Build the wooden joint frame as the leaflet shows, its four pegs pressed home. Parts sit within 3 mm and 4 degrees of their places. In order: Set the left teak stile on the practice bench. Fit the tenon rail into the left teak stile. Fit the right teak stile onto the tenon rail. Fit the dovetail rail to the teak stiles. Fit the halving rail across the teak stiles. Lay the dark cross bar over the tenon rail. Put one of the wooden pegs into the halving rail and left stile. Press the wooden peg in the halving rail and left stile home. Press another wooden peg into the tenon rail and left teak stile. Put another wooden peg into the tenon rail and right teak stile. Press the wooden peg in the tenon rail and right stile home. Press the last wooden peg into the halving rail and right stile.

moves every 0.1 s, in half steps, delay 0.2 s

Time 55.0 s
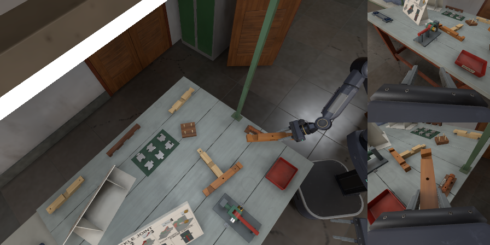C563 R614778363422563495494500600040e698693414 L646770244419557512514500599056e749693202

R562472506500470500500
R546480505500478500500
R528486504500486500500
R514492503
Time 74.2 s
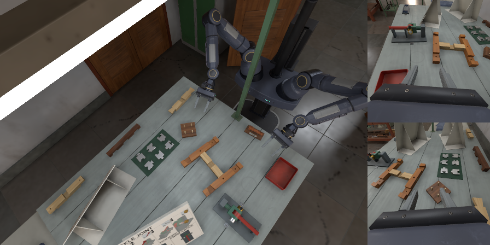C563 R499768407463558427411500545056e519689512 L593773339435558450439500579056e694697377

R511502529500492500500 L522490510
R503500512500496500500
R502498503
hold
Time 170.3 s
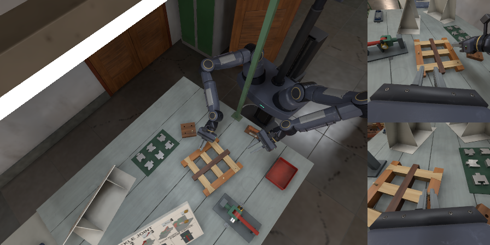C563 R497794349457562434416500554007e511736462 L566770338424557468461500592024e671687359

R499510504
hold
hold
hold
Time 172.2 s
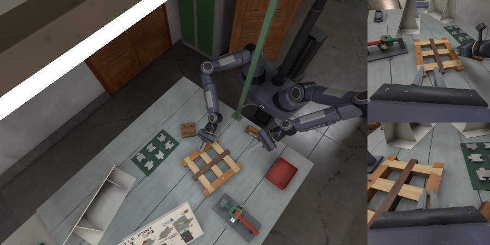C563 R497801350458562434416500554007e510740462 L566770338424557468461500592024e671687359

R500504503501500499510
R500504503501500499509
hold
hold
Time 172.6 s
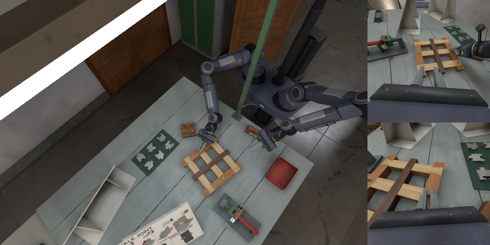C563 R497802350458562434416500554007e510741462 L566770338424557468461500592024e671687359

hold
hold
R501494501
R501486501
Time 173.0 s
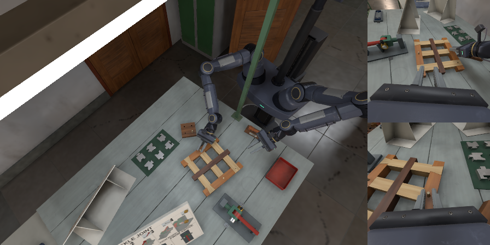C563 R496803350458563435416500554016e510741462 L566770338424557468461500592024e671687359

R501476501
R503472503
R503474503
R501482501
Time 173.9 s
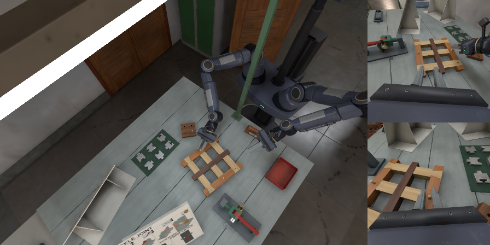C563 R497797350458563435416500554016e511737462 L566770338424557468461500592024e671687359

hold
R500500503
R500504503
R500510503
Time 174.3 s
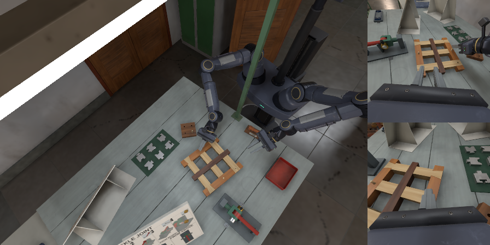C563 R497797350458563435416500554000e511737462 L566770338424557468461500592024e671687359

R500516503
R501520501
R501520504
R500524503
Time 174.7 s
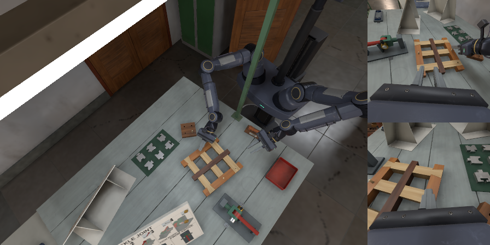C563 R497799350458563434416500554000e511738462 L566770338424557468461500592024e671687359

R499522504
hold
R500514506
hold
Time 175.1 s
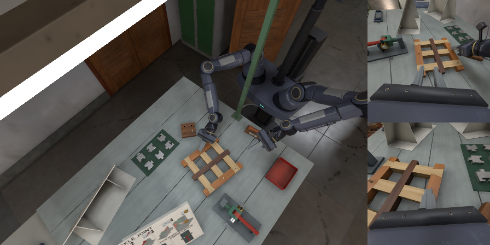C563 R497800349457562434416500554000e511740462 L566770338424557468461500592024e671687359

hold
R501504504
R500490506e500494500
R500464508e499478507
R498438517500502500524e496464516
R495440545500506500500
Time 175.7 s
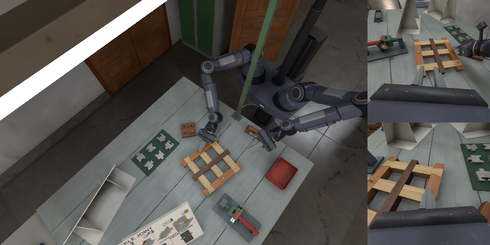C563 R497800350458562434416500554000e510739462 L566770338424557468461500592024e671687359

R489458575500508500500
R485480596500510500500
R485494602500512500500
R485502602500514500500
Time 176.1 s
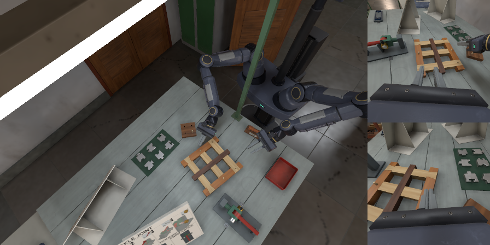C563 R496789358456563436418500557007e508731470 L566770338424557468461500592024e671687359

R485502599500512500500
R486502592500510500500e493494574
R489502581500510500500e497494561
R491502558e499496544
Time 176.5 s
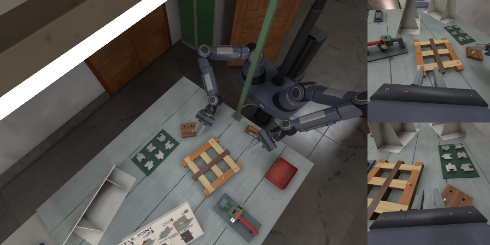C563 R493789379450562440423500564024e505727486 L566770338424557468461500592024e671687359

R495500537500504500500e501496525
R499500518e500500511
Re500500503
hold
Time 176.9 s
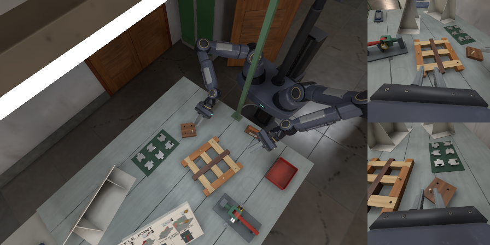C563 R491789391447562442426500567024e505726497 L566770338424557468461500592024e671687359

hold
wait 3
R496506496
R488514489
R478528476501502499500
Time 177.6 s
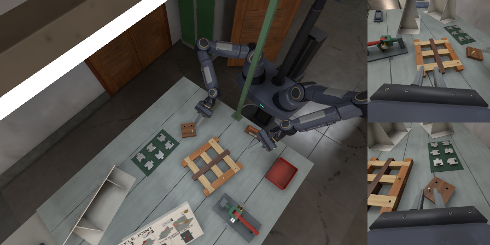C563 R491789392447562442426500568024e505726497 L566770338424557468461500592024e671687359

R472536468
R477542472
R484542482
R490534490
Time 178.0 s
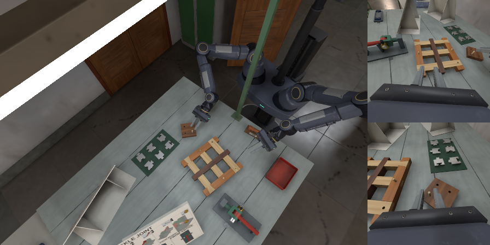C563 R486796386447563444427500568024e504730493 L566770338424557468461500592024e671687359

R496522496
R499512501
hold
R500498503
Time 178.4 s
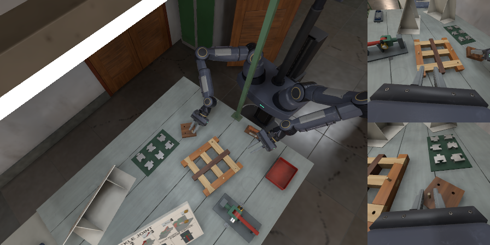C563 R484803384447563443427500568024e504736489 L566770338424557468461500592024e671687359

R501498501500500500476
hold
hold
hold
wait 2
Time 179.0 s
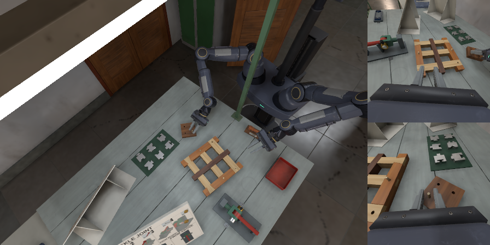C563 R484803384447563443427500568024e504737489 L566770338424557468461500592024e671687359

hold
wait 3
R501486501
R501472501
R501454501
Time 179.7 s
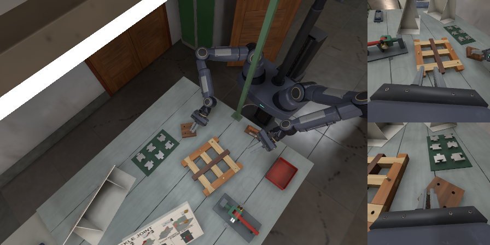C563 R484803384447563443427500568007e504737489 L566770338424557468461500592024e671687359

R504442499500498500500e504466507
R524440490500490500500e507460501
R546448478500480500500e507464498
R569466466499470501500
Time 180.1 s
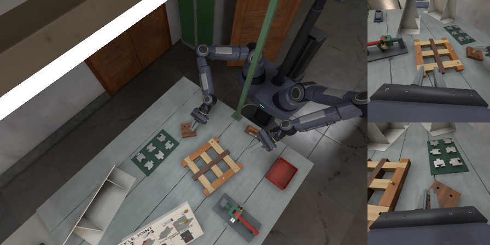C563 R484795384447563443427500568007e504731490 L566770338424557468461500592024e671687359

R578486459500464500500
R584498459500462500500
R584498459500464500500
R584498462499464501500
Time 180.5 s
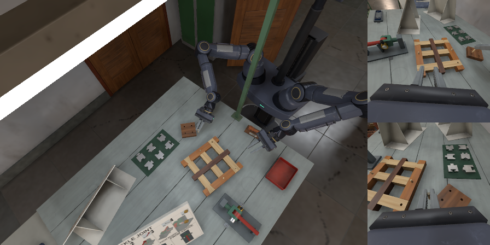C563 R496788378459563434415500553007e506725489 L566770338424557468461500592024e671687359

R581500462499464499500
R557516469499474499500
R535528475500484500500
R515532484500492500500
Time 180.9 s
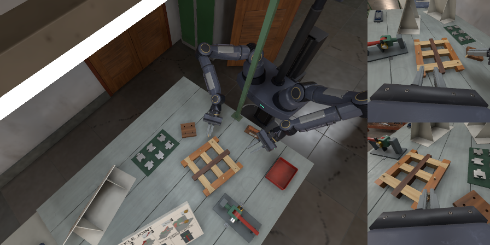C563 R513788369477563426404500530007e507724483 L566770338424557468461500592024e671687359

R504524493
R500514500e496522499
hold
hold
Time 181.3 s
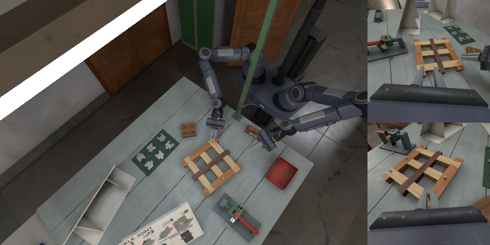C563 R517794365483563424403500522007e506728479 L566770338424557468461500592024e671687359

hold
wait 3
R499504501
R497510500
hold
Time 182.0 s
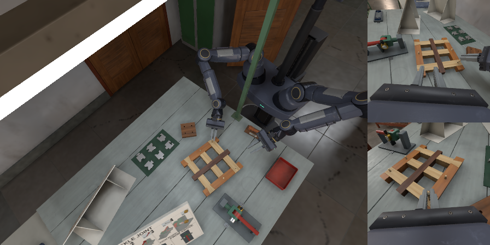C563 R517794365482563424403500522007e506730479 L566770338424557468461500592024e671687359

hold
R501500501
hold
hold
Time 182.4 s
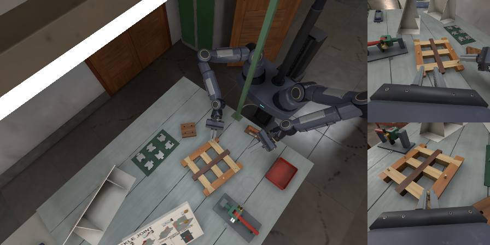C563 R517796364482563424403500522007e506731479 L566770338424557468461500592024e671687359

hold
R503500503
hold
R501500504
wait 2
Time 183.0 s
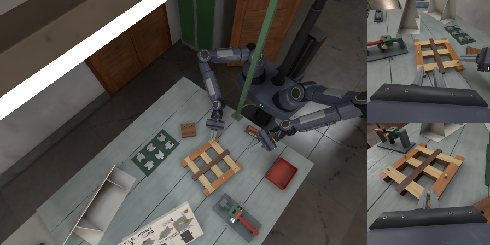C563 R517796364482563424403500522007e506732479 L566770338424557468461500592024e671687359

hold
R501502501
R501504501
R501508501
R500508503
hold
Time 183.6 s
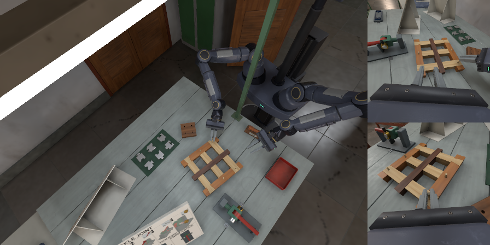C563 R517797364483563424403500522007e506732479 L566770338424557468461500592024e671687359

hold
hold
R501508501
R501516501
R501520501
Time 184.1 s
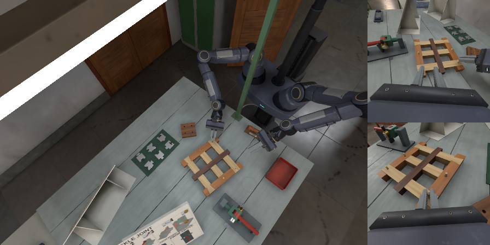C563 R517798365482563424403500522007e506733479 L566770338424557468461500592024e671687359

R500518503
R500512503
hold
hold
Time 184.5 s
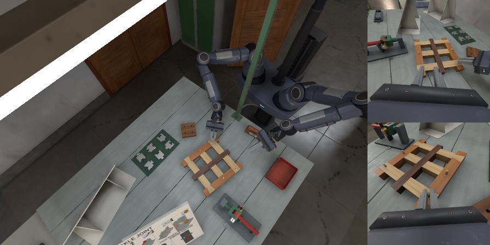C563 R517802364482563424403500523007e505737479 L566770338424557468461500592024e671687359

hold
R501502501
R501508501
R501514501
R500518503
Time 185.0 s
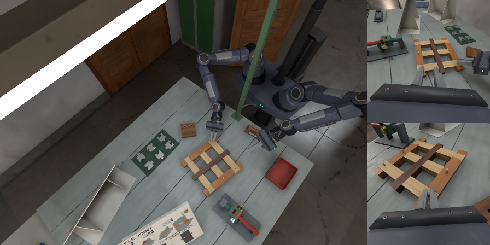C563 R517803364482563424403500522007e505738479 L566770338424557468461500592024e671687359

R500518503500500500500
R500516503501500499500
R500510503
R500502503
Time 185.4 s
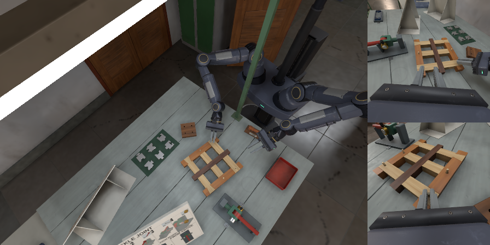C563 R517803364482561423402499522007e505740479 L566770338424557468461500592024e671687359

R501496501
R501490501
R503488503
hold
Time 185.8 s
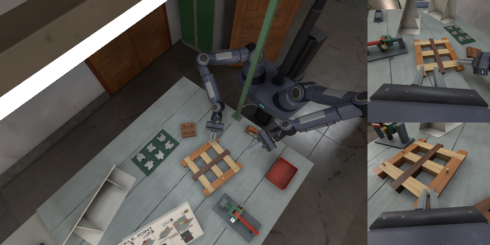C563 R517803364483563424403500522007e505739479 L566770338424557468461500592024e671687359

hold
R500496503
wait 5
R500504503
R500508503500500500517
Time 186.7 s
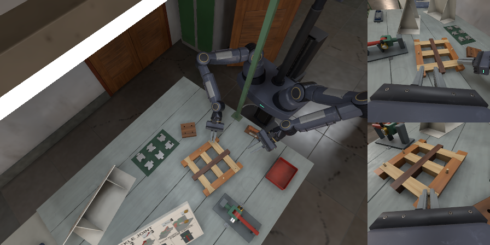C563 R517802364483563424403500522007e505737479 L566770338424557468461500592024e671687359

R500506503
hold
hold
hold
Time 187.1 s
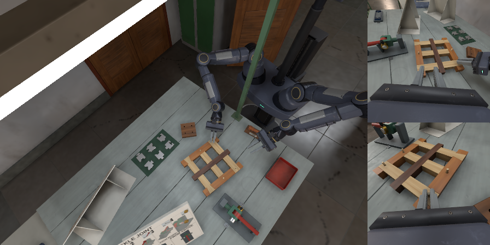C563 R517803364483563424402500522007e505738479 L566770338424557468461500592024e671687359

hold
R501496501
R501486504
R503470508
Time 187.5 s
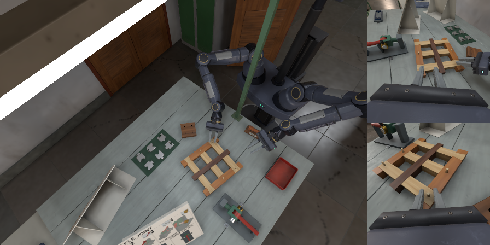C563 R517804365483563424403500522024e505738479 L566770338424557468461500592024e671687359

R506442520
R505422532499500501536
R494420558499506501500e503436561
R482436580499512501500
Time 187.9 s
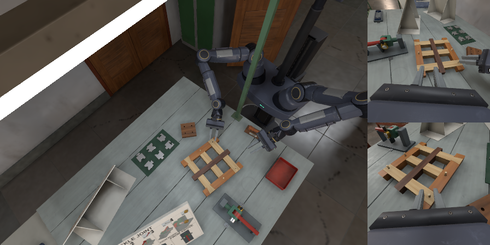C563 R518795367483562424402500522024e505733481 L566770338424557468461500592024e671687359

R467454595497516500500
R458466604497518500500
R454472608497520500500
R454472608499520501500
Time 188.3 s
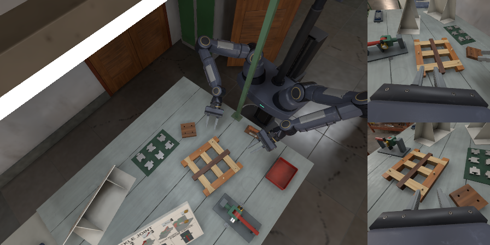C563 R513783384476561425405500531049e506721496 L566770338424557468461500592024e671687359

R453472607497520503500e532472603
R454470606496520501500e540472602
R455472604497520500500e549468597
R457472603499520501500e557462585
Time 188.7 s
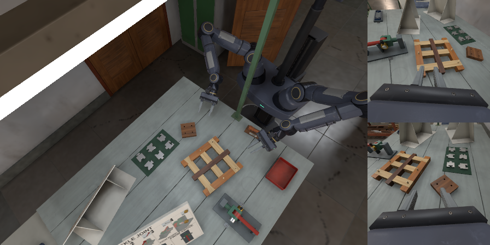C563 R503777406464559428410499544060e512714517 L566770338424557468461500592024e671687359

R458474601497520503500e562462579
R462476591496518501500e562464565
R473482566497512500500e548474546
R482488541500508500500
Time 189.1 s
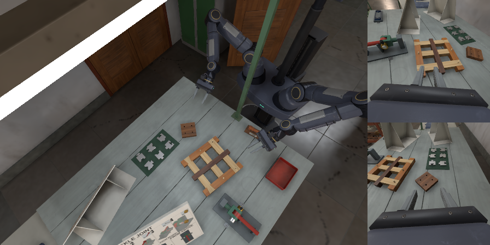C563 R495772427454558433417500556060e524707536 L566770338424557468461500592024e671687359

R493494519
R499496507
hold
hold
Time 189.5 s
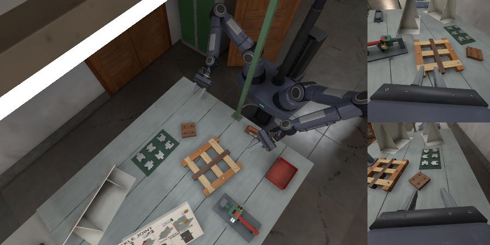C563 R491770435451558435420500560060e531702542 L566770338424557468461500592024e671687359

hold
hold
hold
hold
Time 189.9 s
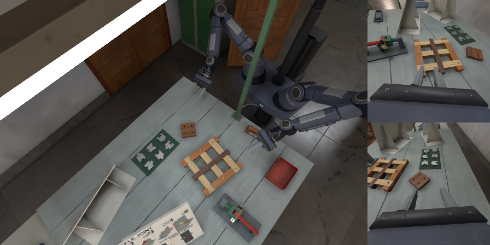C563 R491770435451558435420500560060e531702543 L566770338424557468461500592024e671687359

hold
hold
hold
